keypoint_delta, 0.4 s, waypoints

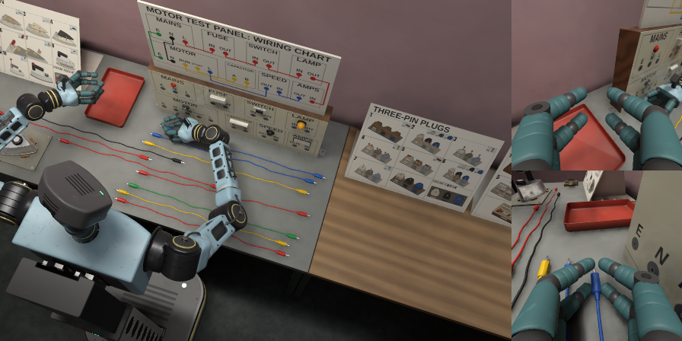R -272 1654 868, -81 42 40, 45 0 90, 3, tips 19 -9 131, 19 10 131, -19 12 132, -19 -13 133. L -485 1473 924, 76 30 58, 60 0 -80, 23, tips 19 20 131, 19 -19 131, -19 -19 131, -19 19 131. Base. Camera 1682, 2 92 39, 100 -2 0

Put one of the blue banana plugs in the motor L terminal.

R500485495502500504498500496t500500500i500500501m500493497r500511496 L500500501500501500500501500t500500500i500499500m500499500r500500500 B500500500
